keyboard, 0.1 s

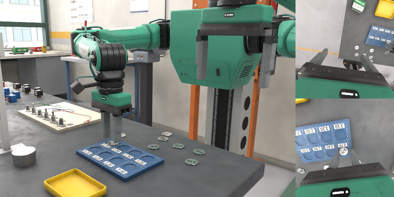R -95 267 681, 0 100 0, -73 0 68, 35. L 151 75 484, 0 100 0, -73 0 68, 110. Camera 298, 0 23 97, 100 -1 0

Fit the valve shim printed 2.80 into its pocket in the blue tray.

R> d1 r1 w1 e1
